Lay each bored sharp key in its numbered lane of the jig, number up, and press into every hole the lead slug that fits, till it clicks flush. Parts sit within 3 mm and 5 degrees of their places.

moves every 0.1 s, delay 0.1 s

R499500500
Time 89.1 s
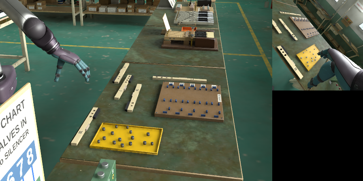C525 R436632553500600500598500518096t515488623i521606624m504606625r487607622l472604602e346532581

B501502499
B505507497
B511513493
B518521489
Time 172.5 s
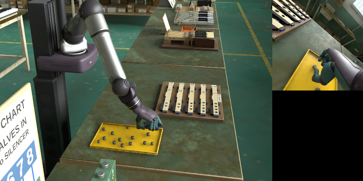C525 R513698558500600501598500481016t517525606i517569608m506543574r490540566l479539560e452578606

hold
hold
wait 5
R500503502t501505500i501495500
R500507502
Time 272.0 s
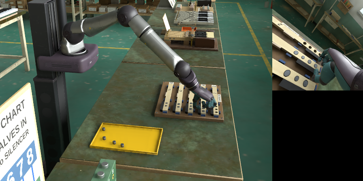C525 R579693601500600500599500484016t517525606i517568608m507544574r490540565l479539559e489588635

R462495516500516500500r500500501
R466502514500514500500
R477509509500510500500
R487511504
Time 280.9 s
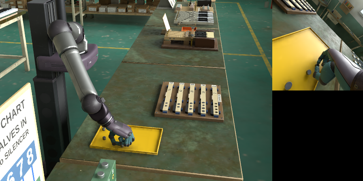C525 R486701537500600500600500502002t518533606i518558608m506544571r490541563l479540557e420595591

R502480502m500500497l500500498e503485505
R510469509t500506497m500500497r500501497l500500498e507475509
R522465517
R537472528m500500497r500501497l500501498
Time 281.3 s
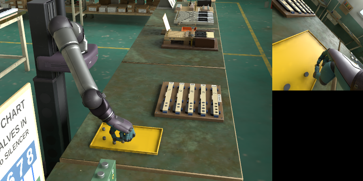C525 R488695538500600500600500502002t517533607i518557609m506544567r490541559l479540554e421591592

R548484535
R555494540m500500497r500501498l500501498
R557498541
R557499542
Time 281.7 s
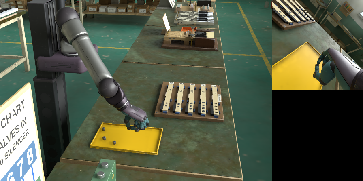C525 R506690551500600500600500502002t517533607i518557609m506544563r490542557l478541552e431582597

R556499542m500501499r500501499l500501499
R556499542
R556499542
R557499542
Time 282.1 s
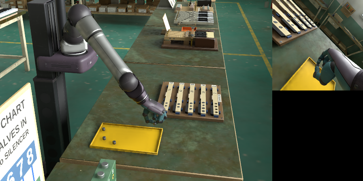C525 R523690563499600500600501502003t517533607i518557609m506545563r490543556l478542551e440581600

R556499542
R556499542
R556499542
R557499542
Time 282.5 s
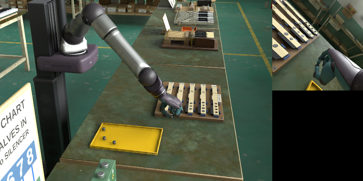C525 R542690577499600500600501502003t517533607i518557609m506545563r490543556l478542551e454581606

R557499542
R557499542
R556498542
R556498541
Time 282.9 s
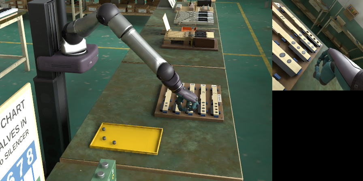C525 R561690591499600500600501502003t517533607i518557609m506545563r490543556l478542551e469582615

R556499541
R556499541
R556499541
R553500540
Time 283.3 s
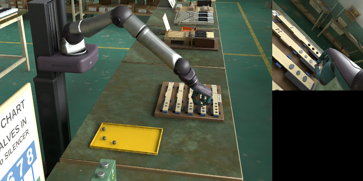C525 R580690605499600500600501502003t517533607i518557609m506545563r490543556l478542551e483587627

R548503536
R535508526
R521512516
R508510506
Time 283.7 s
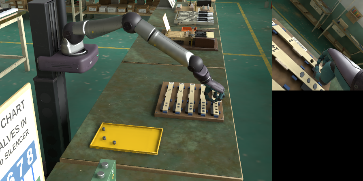C525 R596692617499600500600501502003t517533607i518557609m506545563r490543556l478542551e494597638

R502505502
R499501500500500499500
hold
hold
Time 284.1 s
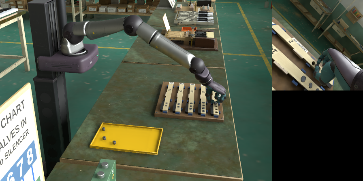C525 R597694618500600500600500502003t517533607i518557609m506545563r490543556l478542551e495601639

hold
Rt500505497i502492495
hold
R499498499
hold
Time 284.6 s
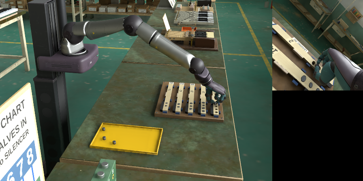C525 R597694618500600500600500502003t517533606i519557608m506545563r490543556l478542551e495601639

hold
hold
hold
R501499504
R502499508
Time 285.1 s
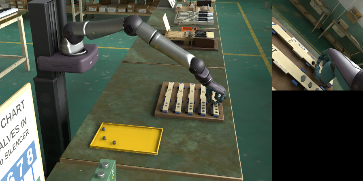C525 R597694617500600500600500502003t517534606i519557608m506545563r490543556l478542551e495601639

R504500511
R503500509
R502501506
R500501503
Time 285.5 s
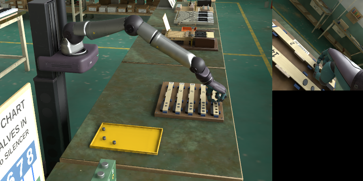C525 R598694620500600500600500502003t517534606i519557608m506545563r490543556l478542551e496601641

R499503501
R499504500
R499505500
R499504500
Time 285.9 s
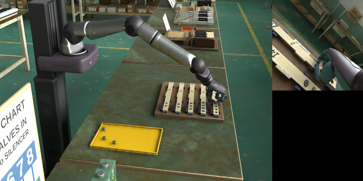C525 R598695621500600500600500502003t517534606i519557608m506545563r490543556l478542551e496602641

hold
hold
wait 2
Rt500503499i500496498
Rt500501500i500499500
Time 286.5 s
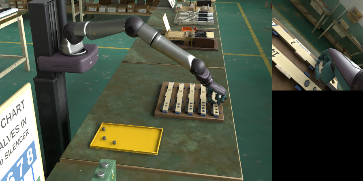C525 R599696621500600500600500502003t517533606i519557608m506545563r490543556l478542551e496603641

Rt500498500i500502500
Rt500495500i500504500
Rt499490499i499512499m500499503r500499502l500499501
Rt500494500i499510499m500499507r500497503l501498505
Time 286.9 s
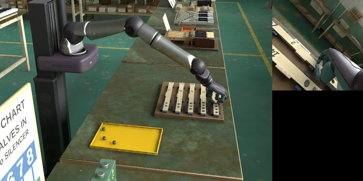C525 R599696621500600500600500502006t517531607i519559609m506545563r490543556l478542551e496603641

Rt500497500i499506499m500499508r500499505l500499503
Rm500500506r500499503l501498505
Ri499500500m500500505r500500502l501499504
Rr500500502
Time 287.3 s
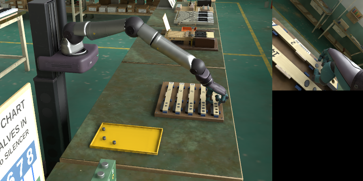C525 R599696621500600500600500502016t517525606i518568607m506543571r490541560l478540555e496603641

R498494500r500500502
R496485499r500500502l500500502
R487480493r500500502
R471482483500501500500r500500502
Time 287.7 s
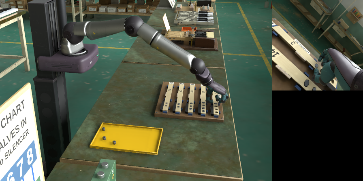C525 R598695621500600500600500502016t517525606i517568608m506543574r490541563l479539559e496601641

R457488473500502500500r500500502
R447493466500503500500
R443497464500503500500r500499501e468469469
R441499464500503500500
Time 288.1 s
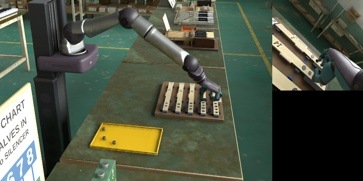C525 R587690613500600500600500500016t517525606i517568608m506543574r490541565l478539560e489590634

R441499464500503500500
R441499464
R441499464500503501500
R441499464
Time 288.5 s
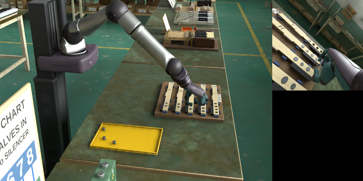C525 R568690601501600500600499496016t517525606i517568608m506543574r490540566l479539560e476581623

R442500464500503501500
R442499464501503500500
R442500464501503500500
R441499464500503500500
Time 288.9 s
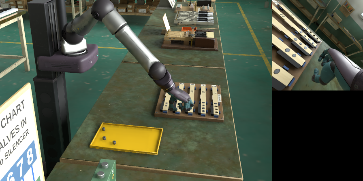C525 R548690588500600500600500493016t517525606i517568608m506543574r490540566l479539560e462577612

R441499464500503500500
R441499464
R442500464500503500500
R442500464
